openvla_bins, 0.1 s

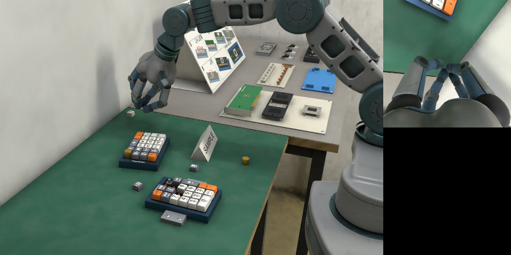R -137 -69 1136, -42 72 55, -72 -63 28, 22, tips 0 -22 157, 8 0 159, 0 19 157, -8 0 158. Base. Camera 530, 1 -89 -46

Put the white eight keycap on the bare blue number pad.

123 123 141 120 141 149 22 128 130 128 128 128 128 128 126 128 128 128 128 128 128 128
